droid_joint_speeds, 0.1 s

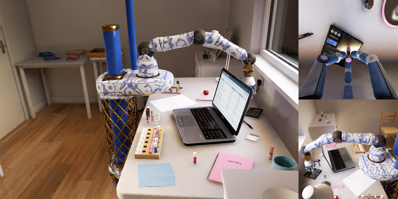R joints 1 72 -13 48 14 60 -72, 686 -73 83, 0 -1 -100, 50 87 0, 15, tips 0 -15 146, 14 8 147, -14 8 147. Torso joints 574. Base. Camera 307 -1600 695, -14 92 -37, 99 13 -5

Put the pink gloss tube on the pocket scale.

[0.00, 0.00, 0.00, 0.00, 0.00, 0.00, 0.00, 0.79, 0.000, -0.013, 0.000, 0.011, 0.004, 0.000, -0.012, 0.009, 0.000, 0.000, 0.000, 0.000, 0.00]
